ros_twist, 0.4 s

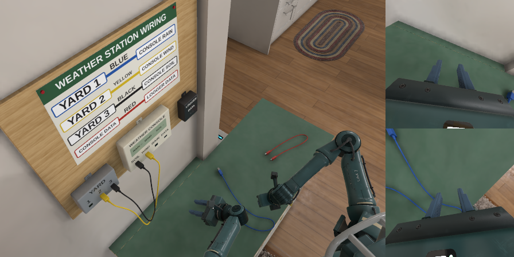R 391 -225 66, 27 -19 -94, -62 -79 -2, 38. L 600 -9 89, 84 19 -50, 22 -97 1, 38. Base. Camera 257 415 1304, 39 -48 -79, -78 -63 -1

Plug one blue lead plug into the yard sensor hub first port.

right_twist: {linear: {x: 0.208, y: -0.091, z: 0.006}, angular: {x: -0.15, y: -0.44, z: 0.46}}
right_gripper: {position: 0.038}
left_twist: {linear: {x: 0.007, y: -0.069, z: -0.035}, angular: {x: -0.04, y: 0.00, z: 0.24}}
left_gripper: {position: 0.038}
cmd_vel: {linear: {x: 0.000, y: 0.000}, angular: {z: 0.000}}
